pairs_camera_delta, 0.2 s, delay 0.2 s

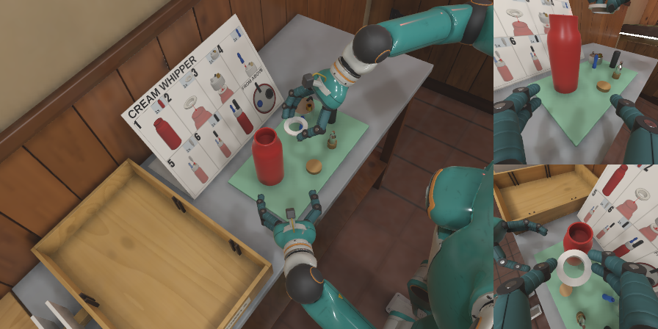R 111 -95 859, -55 58 60, -38 -82 44, 47, tips 0 -36 145, 12 26 146, -12 30 146. L 97 83 891, -5 -61 79, 99 -15 -5, 105, tips 0 61 146, 12 -61 147, -12 -61 147. Base. Camera 892, -12 -53 -84

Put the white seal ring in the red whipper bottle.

R: position x=-17 y=-5 z=-10 rotation rx=+0.1 ry=+0.3 rz=+0.5 grip=-15 thumb thumb_x=+0 thumb_y=+4 thumb_z=+0 index index_x=+0 index_y=+0 index_z=+0 middle middle_x=+0 middle_y=-4 middle_z=-1 | L: position x=-23 y=-21 z=+17 rotation rx=-0.5 ry=-2.3 rz=-3.7 grip=-1 thumb thumb_x=+0 thumb_y=+0 thumb_z=+0 index index_x=+0 index_y=+0 index_z=+0 middle middle_x=+0 middle_y=+0 middle_z=+0 | base forward=+0 left=+0 turn_left=+0.0
